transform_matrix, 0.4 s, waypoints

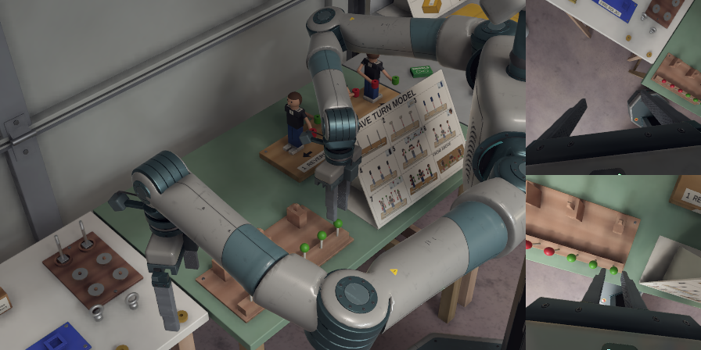R 403 -86 118, 1 0 -100, -48 -88 0, 36. L 628 429 380, 0 0 -100, 0 -100 0, 128. Base. Camera 304 1227 1357, 16 -74 -65, -98 -17 -5
right matrix: 0.880 -0.476 0.006 0.403 -0.476 -0.880 -0.002 -0.086 0.007 -0.001 -1.000 0.118; gripper: 0.036
left matrix: 1.000 0.001 -0.002 0.628 0.001 -1.000 -0.002 0.429 -0.002 0.002 -1.000 0.380; gripper: 0.128
base: 0.000 0.000 0.000

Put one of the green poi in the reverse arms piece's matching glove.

right matrix: 0.884 -0.467 0.000 0.401 -0.467 -0.884 -0.006 -0.088 0.003 0.006 -1.000 0.075
left matrix: 1.000 0.001 -0.002 0.628 0.001 -1.000 0.000 0.429 -0.002 0.000 -1.000 0.380
